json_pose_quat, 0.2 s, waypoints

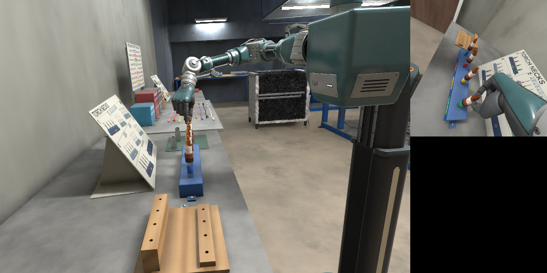R 472 -303 964, 1 1 -100, 41 91 1, 4, tips 16 34 124, 16 61 126, 7 45 64, -10 42 57, -22 41 52. Base. Camera 471 667 1180, -6 -96 -29, -100 8 -5
{"arm": {"position": [0.472, -0.303, 0.964], "rotation": [0.004, 0.210, 0.978, 0.004], "gripper": 0.004, "thumb": [0.016, 0.034, 0.124], "index": [0.016, 0.061, 0.126], "middle": [0.007, 0.045, 0.064], "ring": [-0.010, 0.042, 0.057], "little": [-0.022, 0.041, 0.052]}, "base": [0.000, 0.000, 0.000]}

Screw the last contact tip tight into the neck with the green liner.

{"arm": {"position": [0.472, -0.302, 0.962], "rotation": [0.002, -0.035, 0.999, 0.000], "gripper": 0.008, "thumb": [0.016, 0.030, 0.124], "index": [0.016, 0.062, 0.125], "ring": [-0.011, 0.041, 0.058], "little": [-0.021, 0.041, 0.052]}}
